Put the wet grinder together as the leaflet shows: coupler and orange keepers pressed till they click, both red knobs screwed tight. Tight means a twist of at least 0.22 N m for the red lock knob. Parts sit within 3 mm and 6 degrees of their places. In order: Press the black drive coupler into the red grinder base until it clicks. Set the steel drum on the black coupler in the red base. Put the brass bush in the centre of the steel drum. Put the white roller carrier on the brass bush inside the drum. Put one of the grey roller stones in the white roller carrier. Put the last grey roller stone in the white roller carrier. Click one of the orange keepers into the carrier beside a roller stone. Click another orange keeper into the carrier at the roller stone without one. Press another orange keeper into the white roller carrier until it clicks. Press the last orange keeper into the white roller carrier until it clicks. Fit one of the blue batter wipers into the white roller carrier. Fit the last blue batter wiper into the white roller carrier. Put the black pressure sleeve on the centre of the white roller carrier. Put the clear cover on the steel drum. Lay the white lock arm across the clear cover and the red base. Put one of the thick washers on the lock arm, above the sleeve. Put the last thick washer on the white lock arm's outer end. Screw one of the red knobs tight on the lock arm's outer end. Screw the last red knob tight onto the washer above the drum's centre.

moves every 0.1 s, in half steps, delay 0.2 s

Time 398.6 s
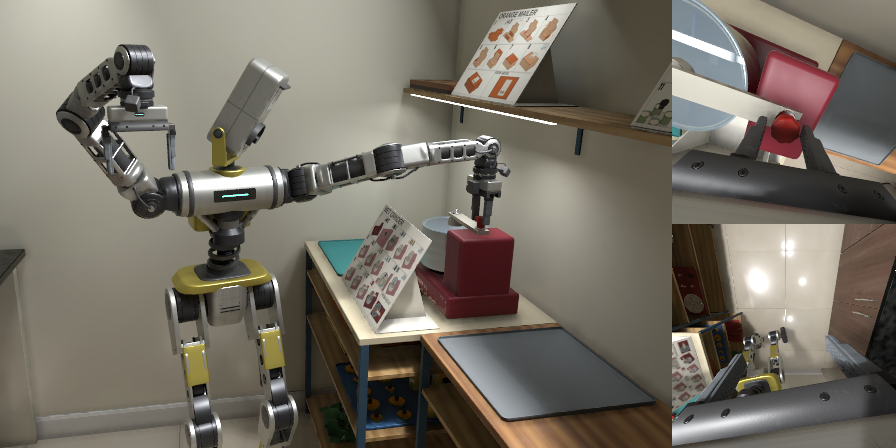C516 R399558555500600500410500456110e352534600 L605615675500600499552500415047e536568657

L500500500500388502500
L500500500500386502500
L500500500500386502500
L500500500500400500500
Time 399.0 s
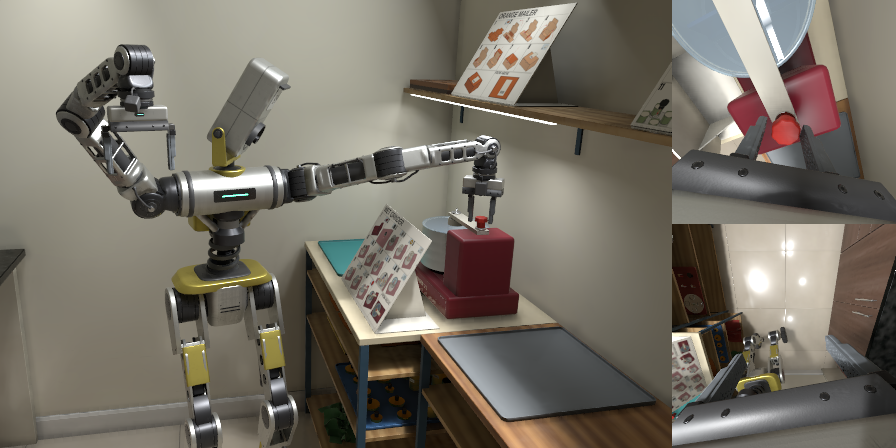C516 R399558555500600500410500456110e352534600 L605615675500600499598500481047e536570656

L500500500500418500500
L500500500500448500500
hold
hold
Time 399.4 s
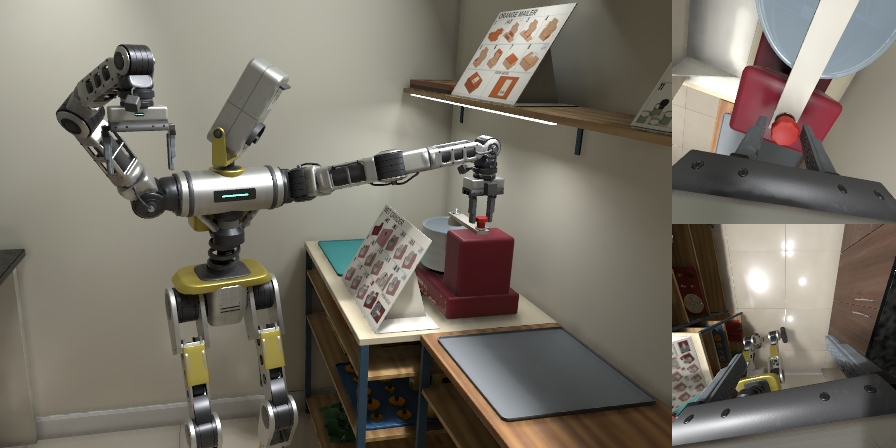C516 R399558555500600500410500456110e352534600 L605615675500600499588500547047e537571656

hold
L500500500500500500460
L500500500500500500460
L498500498500500502463
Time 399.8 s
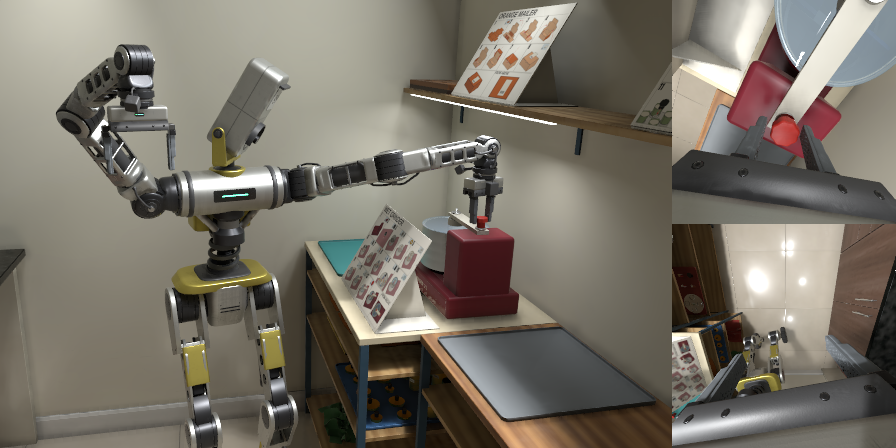C516 R399558556500600500410500456110e352534600 L606615675501600500586500551037e537571656

hold
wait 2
L498500498500510502500
L498500498500534502500
L498500498498560500500
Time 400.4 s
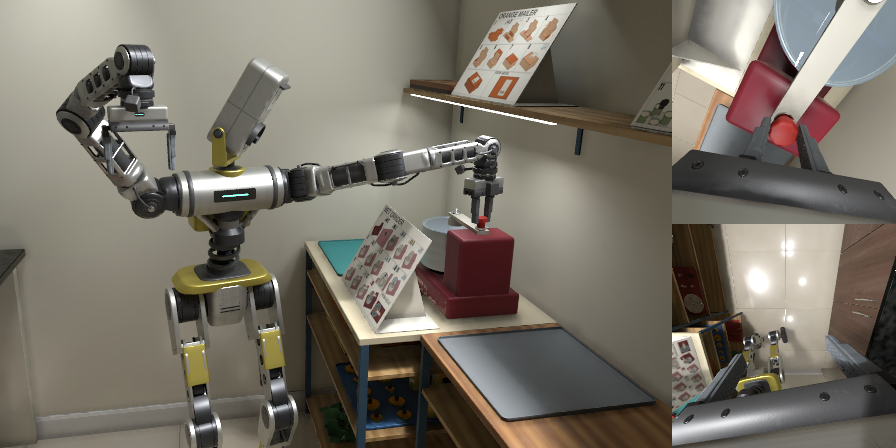C516 R399558556500600500410500456110e352534600 L606615675500600500586500550036e537571656

L498500498498582500500
L498500498500596500500e496486502
L496500496500600500500
L496500496500600500500
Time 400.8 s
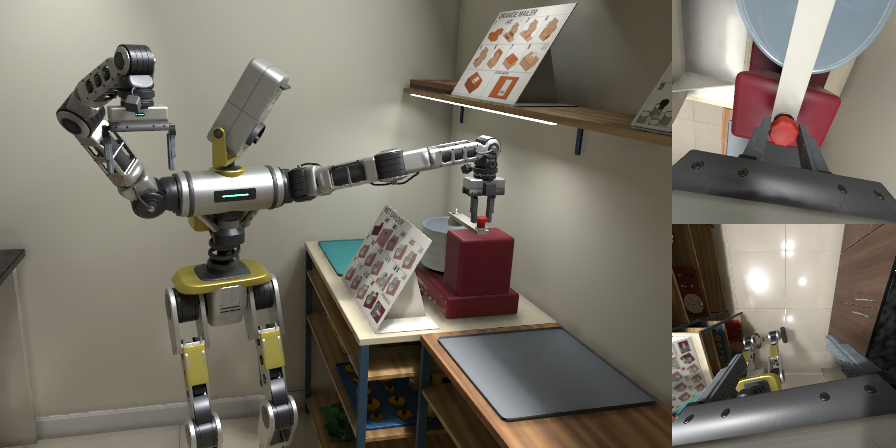C516 R399558556500600500410500456110e352534600 L606615675500600500600500506036e536570657

L496500496500600500500
L494500499500600500500
L494500499498600500500
L494500499498600502500
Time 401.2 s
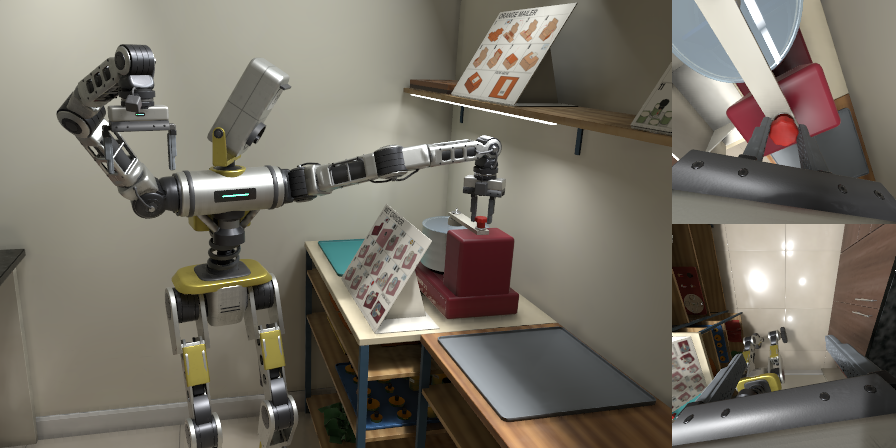C516 R399558556500600500410500456110e352534600 L606615675500600500579500438036e536568657

L494500499498600502500
L492500499500600502500
L492500499500602502500
L492500501500602502500
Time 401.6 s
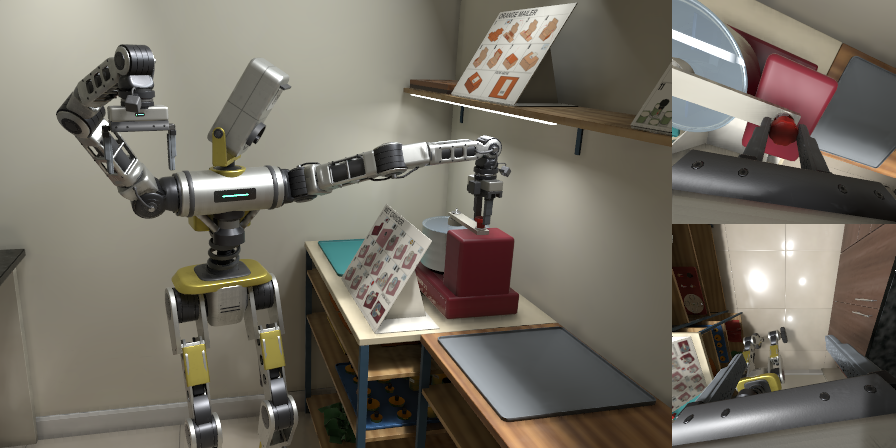C516 R399558555500600500410500456110e352534600 L606615675500600500518500402036e536566658

L492500501500600502500
L492500501500598502500
L492500503500600500500
L492500503500596500500
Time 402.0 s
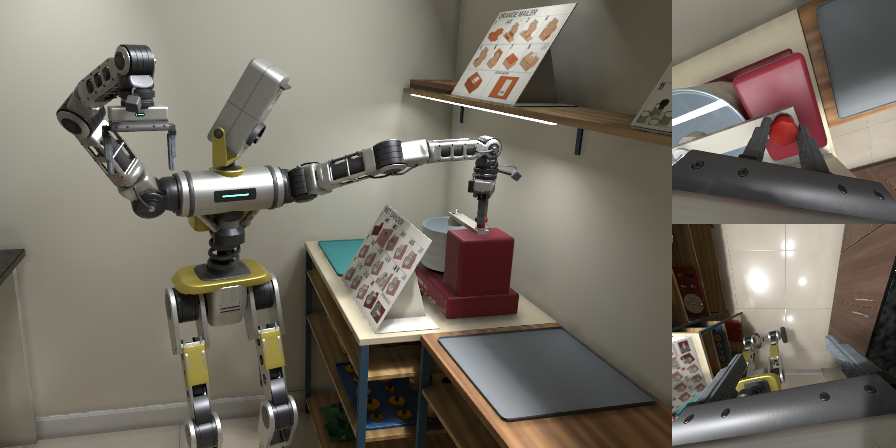C516 R399558555500600500410500456110e352534600 L606615674500600499448500415036e535564659

L492500503500582502500
L494500505502566502500
L494500505502550500500
L494500505502540500500
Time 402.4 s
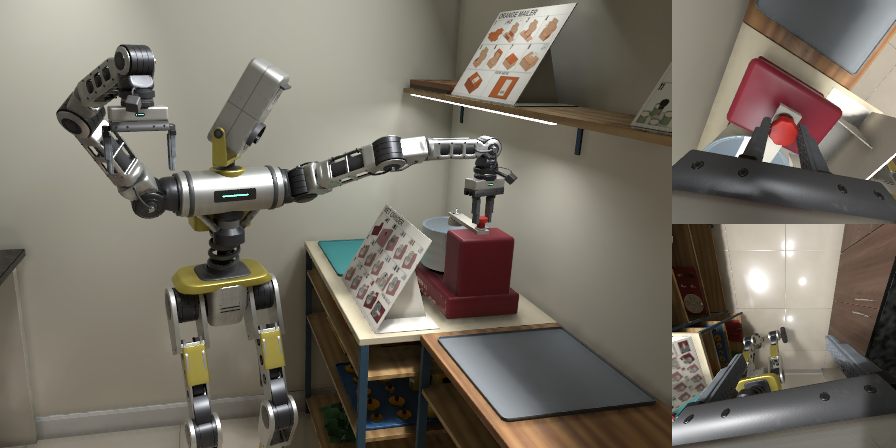C516 R399558555500600500410500456110e352534600 L606615674500600499408500462036e535562660

L494500505502532500500
L494500505502524500500
hold
hold
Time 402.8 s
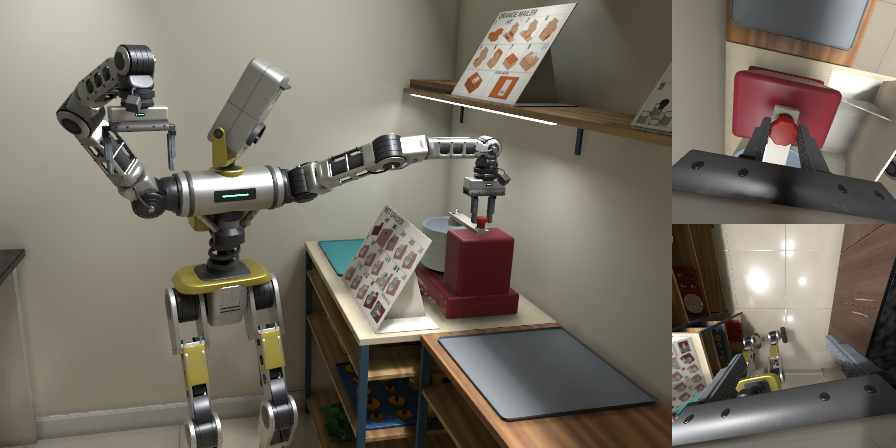C516 R399558555500600500410500456110e352534600 L606615674500600499401500485036e535562660

L498498500500500500500
hold
hold
hold
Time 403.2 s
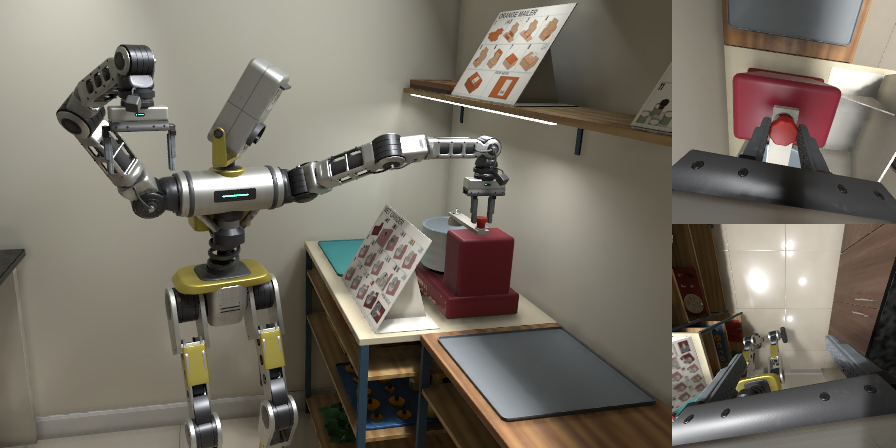C516 R399558555500600500410500456110e352534600 L606615674500600499401500487036e535562660

L500500500
hold
hold
hold
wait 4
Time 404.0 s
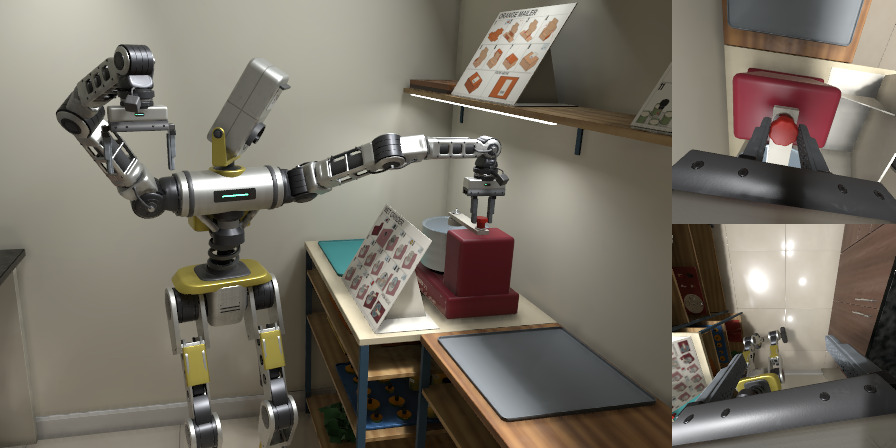C516 R399558556500600500410500456110e352534600 L606615674500600499401500487036e535562660

hold
L500500500500500500514
L498500502500504500500
L496498504
L496498502500502502500
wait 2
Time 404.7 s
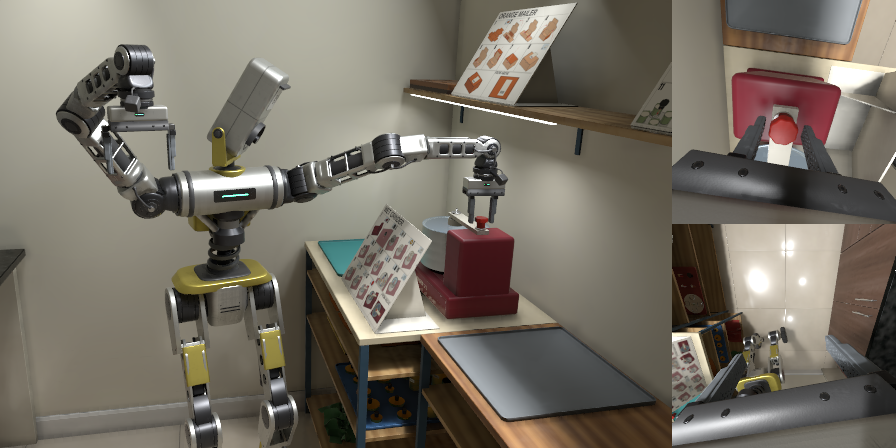C516 R399558556500600500410500456110e352534600 L605615675500600499401500489050e535561660

hold
hold
hold
L500500498
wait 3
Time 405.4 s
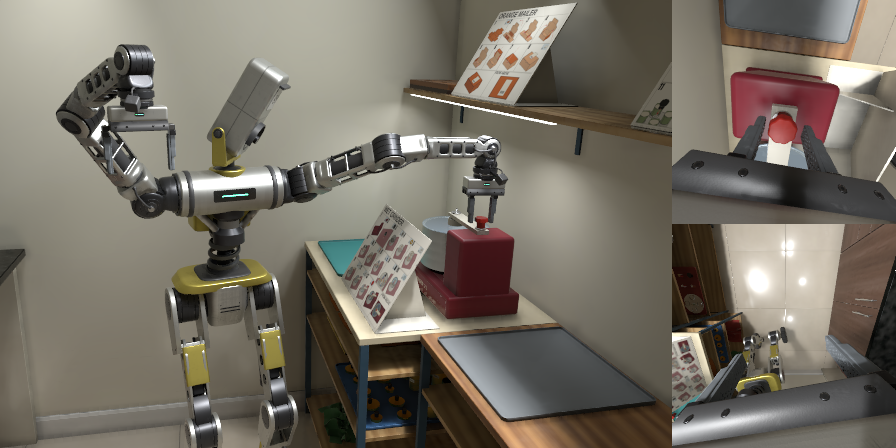C516 R399558555500600500410500456110e352534600 L605615675499600499401499489050e535562661

L500480500
L498460500500498500500
L490446501500484498500
L476446501502470498500
L446464500502460500500
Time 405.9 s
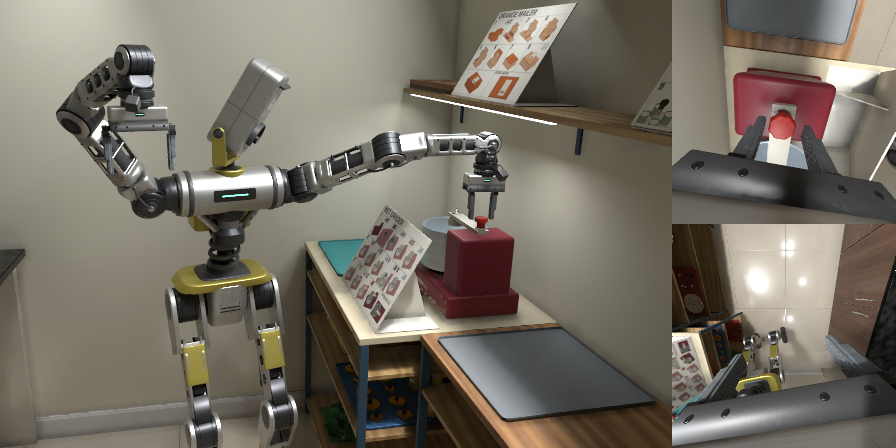C516 R399558556500600500410500456110e352534600 L605609675499600499401499487050e534559661

L418486501500456500500
L411498509500450500500
L418506525500440500500
L441512550500436502500
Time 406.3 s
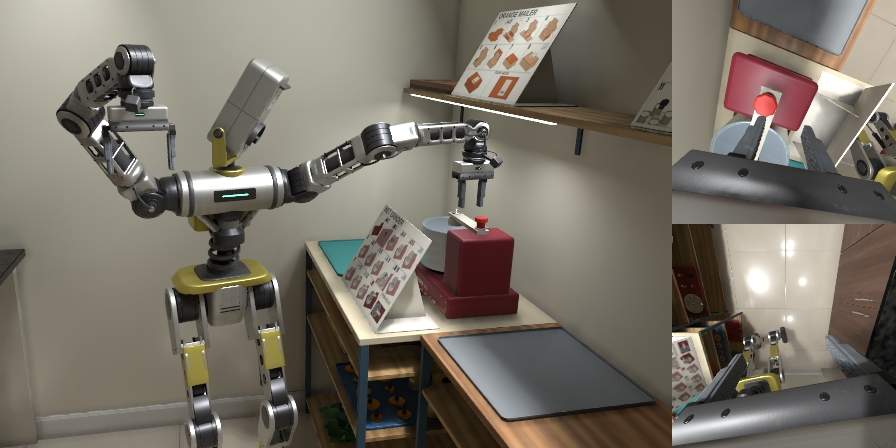C516 R399558555500600500410500456110e352534600 L592603675501600499409500459050e522552650

L466518574500436502500
L489518584502442502500
L503518582502452502500
L509514567500464500500
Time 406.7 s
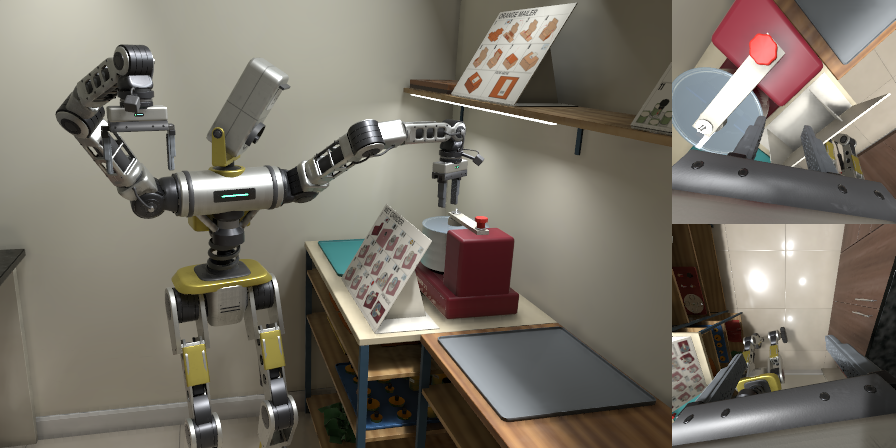C516 R399558555500600500410500456110e352534600 L581606687501600500437500422050e521552649

L509510549500474500500
L508506533502484500500
L504504522502490500500
L503502512500494500500
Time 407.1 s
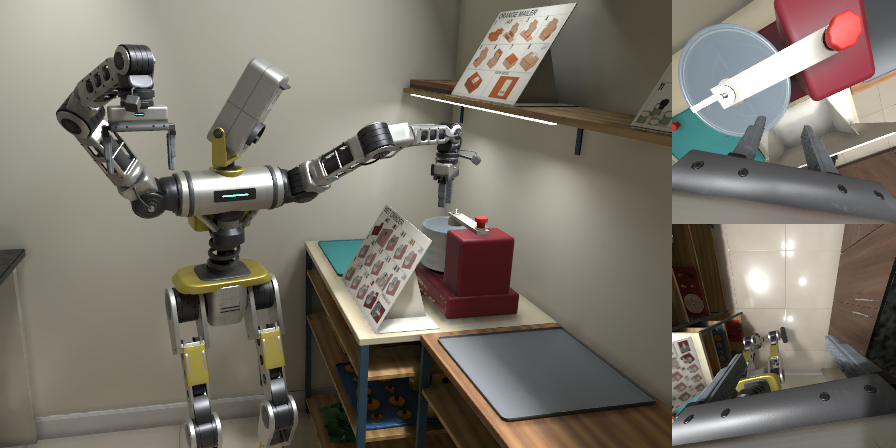C516 R399558556500600500410500456110e352534600 L583608700500600500458500409050e527554654

hold
hold
hold
B500500499
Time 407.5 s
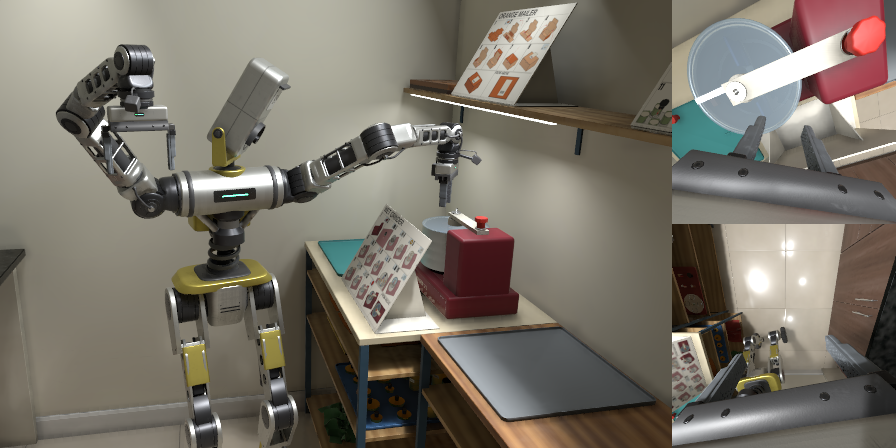C516 R399558556500600500410500456110e352534600 L583609702500600500462500408050e528554656

B500500491
B500500478
L500500498 B500500463
L499500496 B500500450
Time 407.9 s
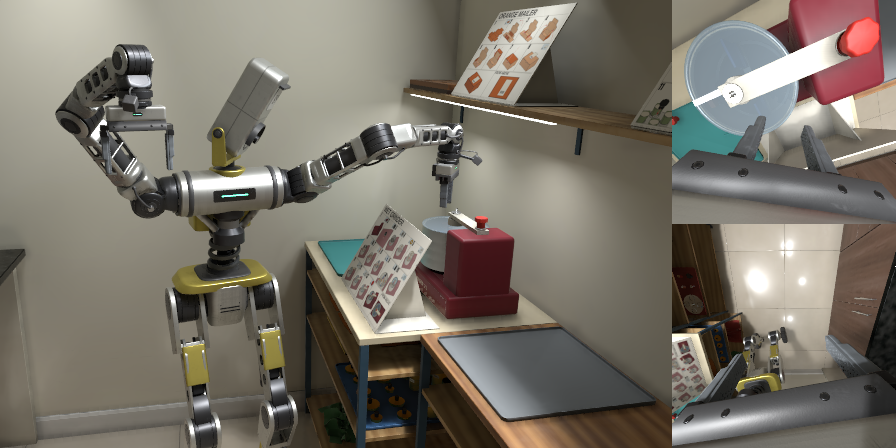C516 R396558556500600500409500459110e349534602 L584609697500600500459500409050e527554652

R496500501 B500500439
L500498498 B500500431
L499498498 B500500427
B500500426
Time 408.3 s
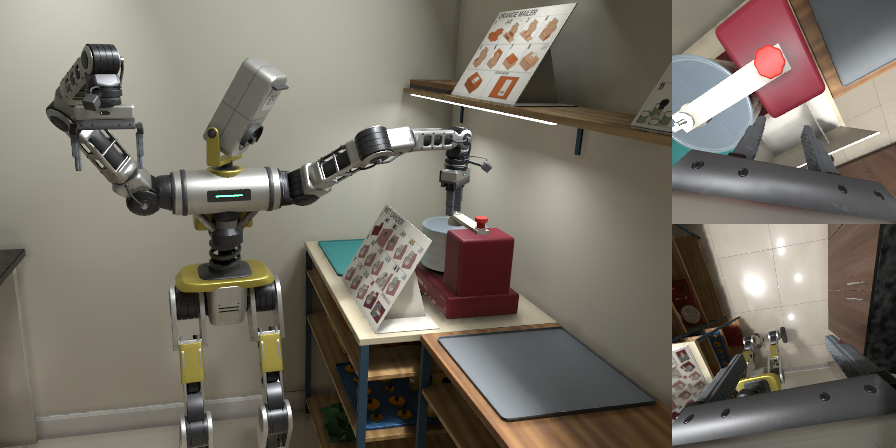C516 R375558562500600500403500475110e337534615 L585609668500600500444500417050e521554634

R500500500 B500500428
B500500433
B500500442
B500500453
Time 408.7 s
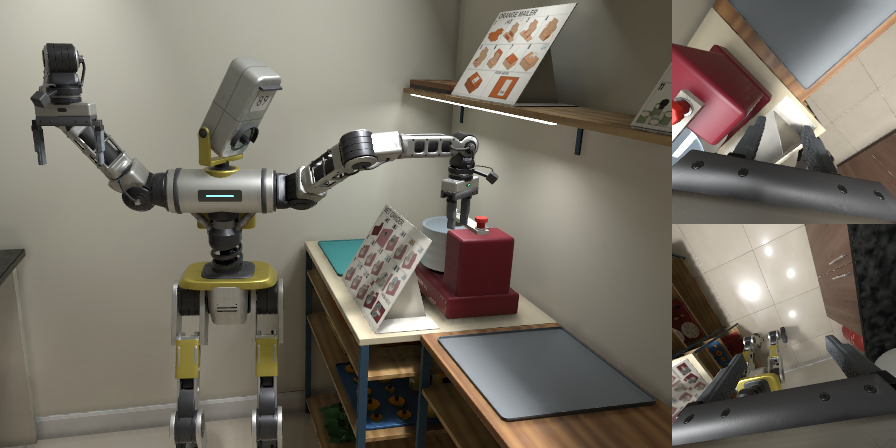C516 R351558574500600500400500496110e326534634 L579608632500600500427501431050e510554613

R502500499 L501502502 B500500466
L502502503 B500500481
R503500498 B498500497
L502500503 B491500512
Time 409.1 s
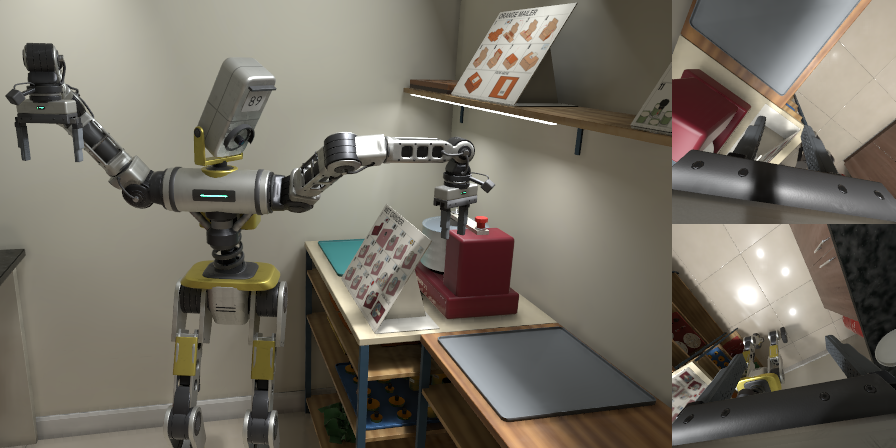C516 R341558581500600500400500507110e322534644 L574609616501600500420501439050e502554603

B480499527
R503498505 B468499542
L500498507 B458498554
L501500506 B451498563
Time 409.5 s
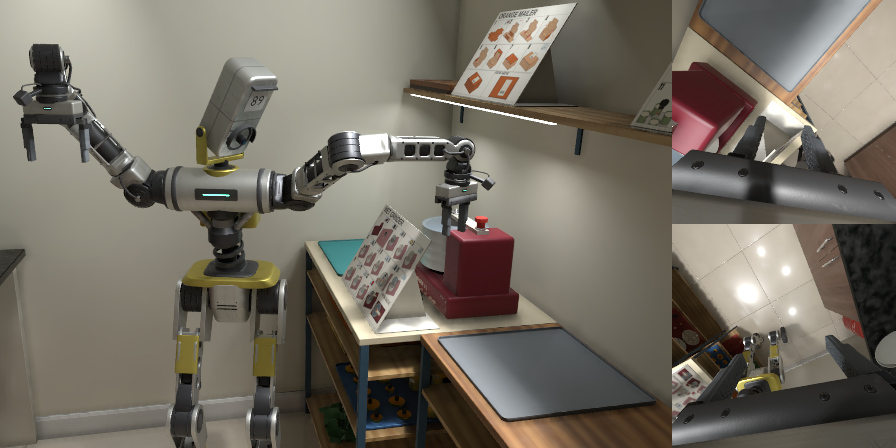C516 R348559583500600500400500500110e325534644 L578609634501600501425501434050e508554617

R501498502 B447497570
R500500500 B444496574
R500500500 B444496574
L498498501 B447496571
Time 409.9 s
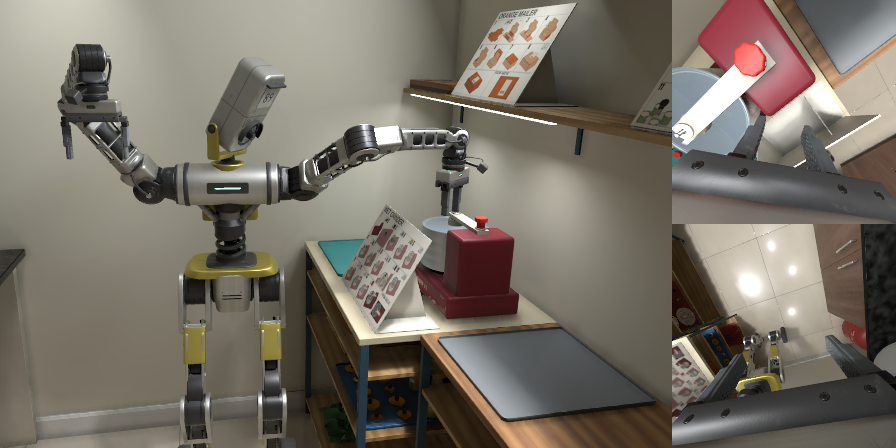C516 R369558593500600500402500480110e333534648 L583609690500600500440500420050e517554659

B452497565
B458497555
B467498543
L499500496 B478499530
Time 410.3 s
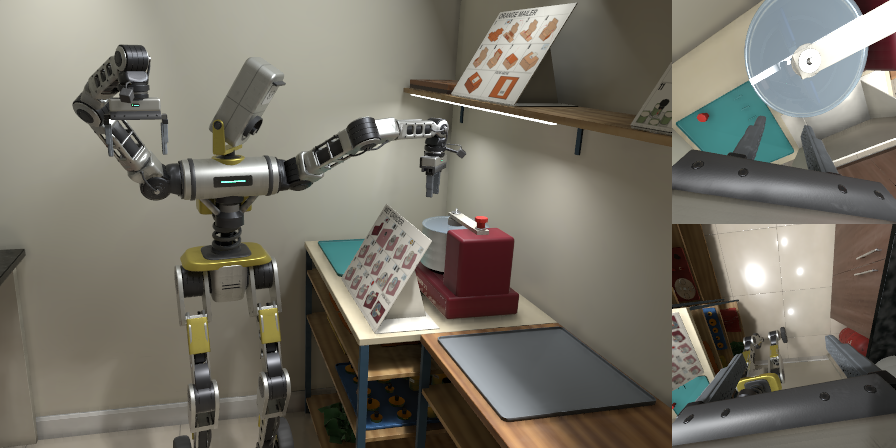C516 R385558607500600500408500461110e340534654 L576609743500600500456500410050e518554700

R497502496 L501500494 B490500515
L503502492
L501500494
hold
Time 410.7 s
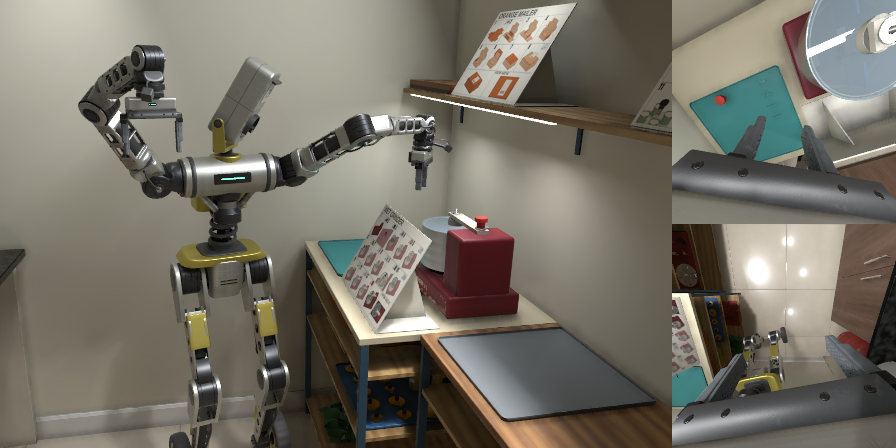C516 R389558611500600500410500456110e341534655 L572609758500600500462500408050e517554711

hold
hold
hold
L500512516500498500503
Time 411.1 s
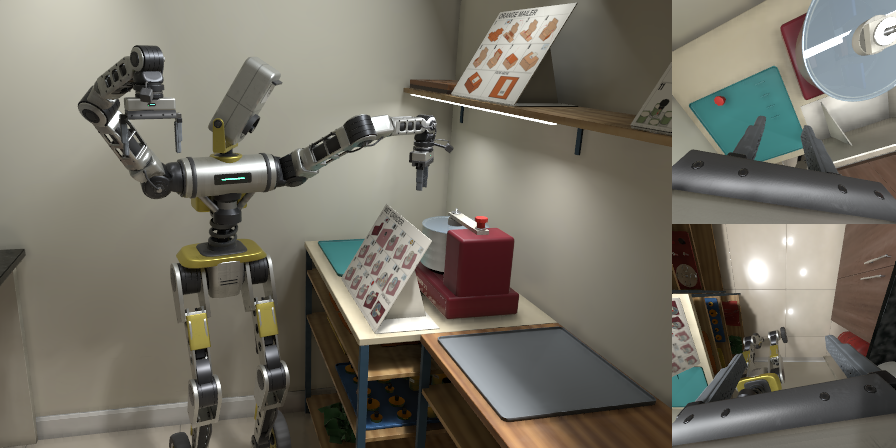C516 R389558611500600500410500456110e341534655 L573608757500600500461500408050e517554711

L500528536500494500500
L502544556500492500500
L502556572500490500500
L501566584500486500500
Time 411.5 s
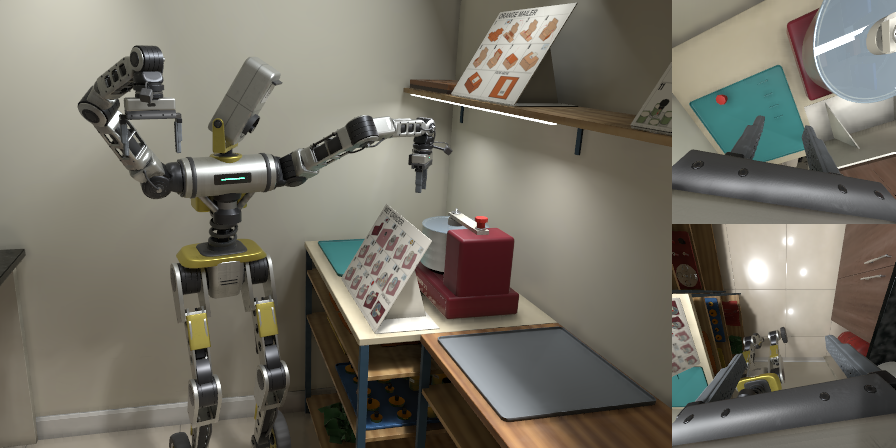C516 R389558611500600500410500456110e341534655 L573614764500600500465500406053e520556714

L502574592500484500500
L502580596500484500500
L502582596500486500500
L502582594500486498500
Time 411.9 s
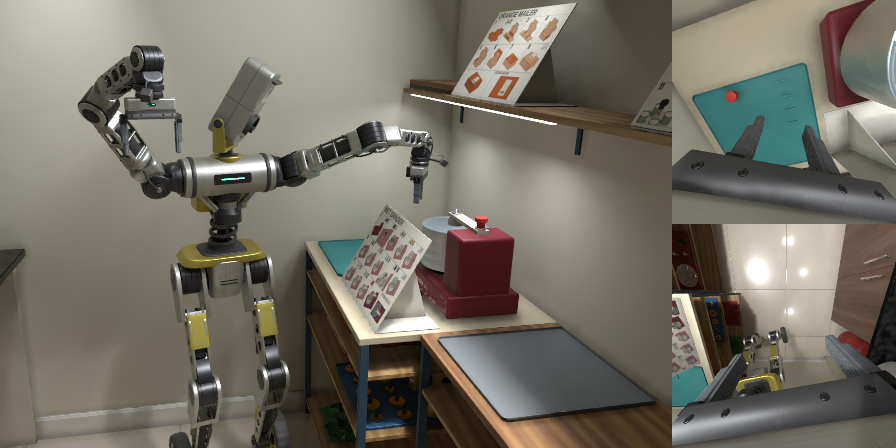C516 R389558611500600500410500456110e341534655 L573629783500600500475500403053e529562727

L501584590502486498500
L501584588502486500500
L501582586500486500500
L502572576500488498500
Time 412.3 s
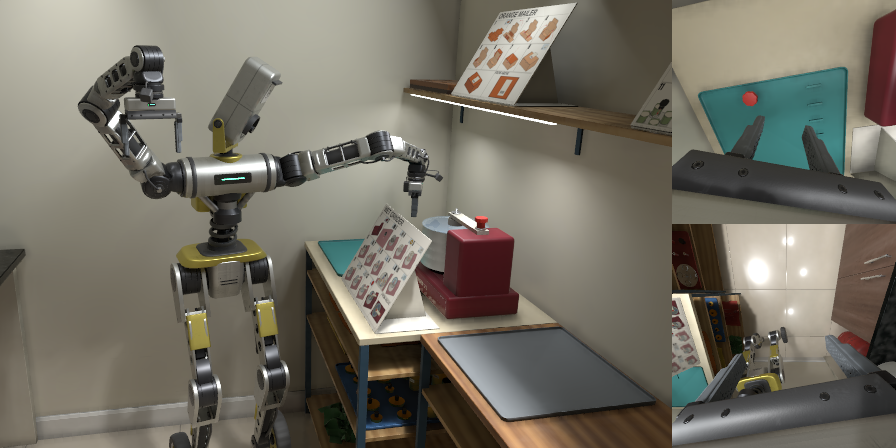C516 R389558611500600500410500456110e341534655 L573647802500600500485500401053e535573745

L500560560500490498500
L501544544502492500500
L501532532502494500500
L502522522
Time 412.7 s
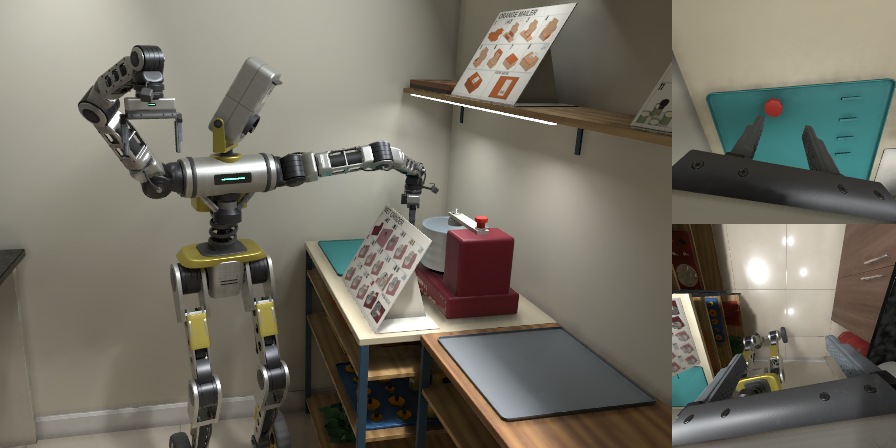C516 R389558611500600500410500456110e341534655 L573660816500600500493500400053e535582760

L501514514500498498500
L501506506
hold
hold
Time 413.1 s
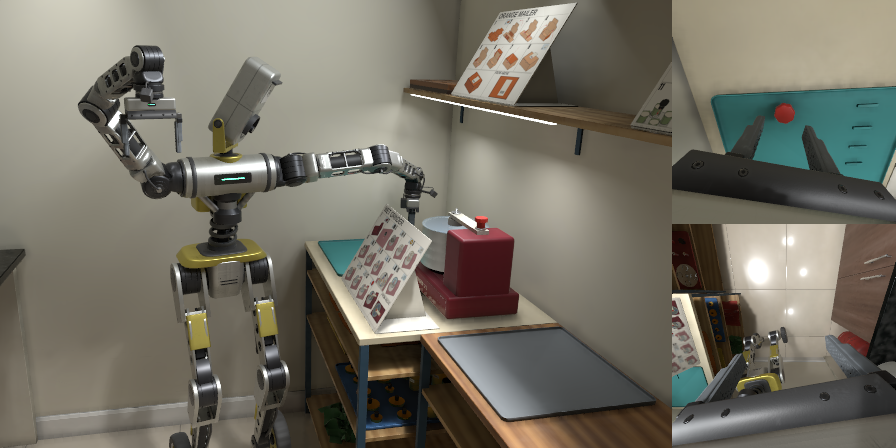C516 R389558611500600500410500456110e341534655 L573664820500600500495500400053e534585764

hold
hold
hold
hold
L502500498
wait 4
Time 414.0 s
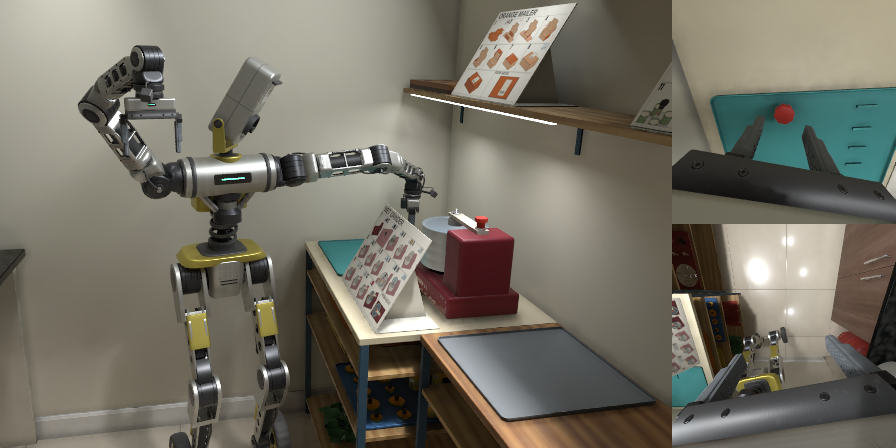C516 R389558611500600500410500456110e341534655 L574664819501600500495500400053e535584763

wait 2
L498520500
L496540498500498502500
L496552500
L498554500
L498548500
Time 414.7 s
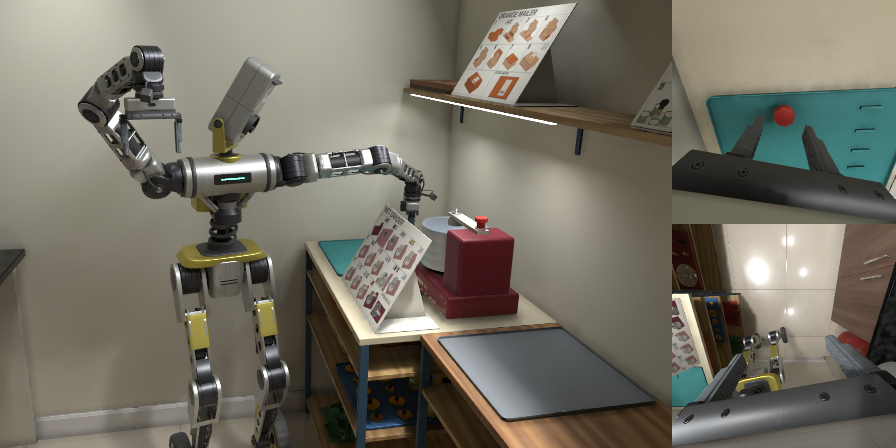C516 R389558611500600500410500456110e341534655 L573669819500600500496500400053e534587766

L500538498
L500524500
L500516502
L500508500
